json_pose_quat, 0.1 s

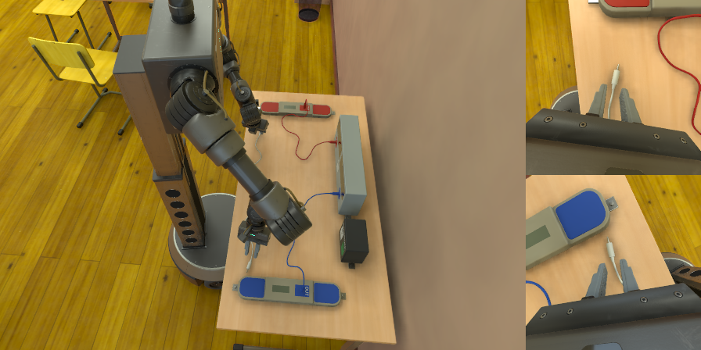R 193 -393 43, -16 -38 -91, -93 38 0, 24. L 260 216 43, 18 38 -91, 90 -43 0, 24. Base. Camera 198 -904 1248, 4 58 -81, 100 -7 0
{"right": {"position": [0.193, -0.393, 0.043], "rotation": [0.176, 0.546, -0.811, 0.117], "gripper": 0.024}, "left": {"position": [0.260, 0.216, 0.043], "rotation": [0.115, -0.828, -0.519, -0.179], "gripper": 0.024}, "base": [0.000, 0.000, 0.000]}

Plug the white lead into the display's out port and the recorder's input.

{"right": {"position": [0.191, -0.397, 0.040], "rotation": [0.176, 0.545, -0.811, 0.116]}, "left": {"position": [0.263, 0.219, 0.040], "rotation": [0.115, -0.828, -0.519, -0.180]}}
